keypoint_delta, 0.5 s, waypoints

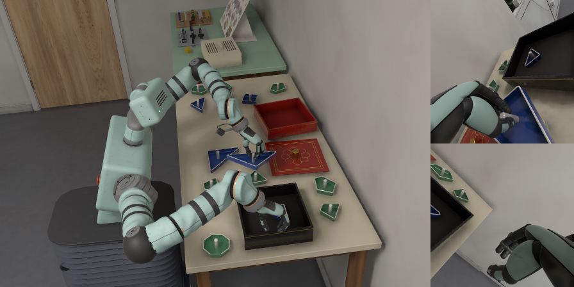R 96 938 906, 0 100 0, 100 0 0, 22, tips 12 22 104, 18 57 105, 4 57 105. L 68 991 1326, 0 100 1, -89 0 45, 5, tips 13 -29 104, 18 -46 105, 4 -46 105. Base. Camera 1924, -4 57 82, 100 7 0

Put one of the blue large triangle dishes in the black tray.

R500500500t500500500i500500500m500500500 L531512337506500497497499501t501493498i499505498m499503499
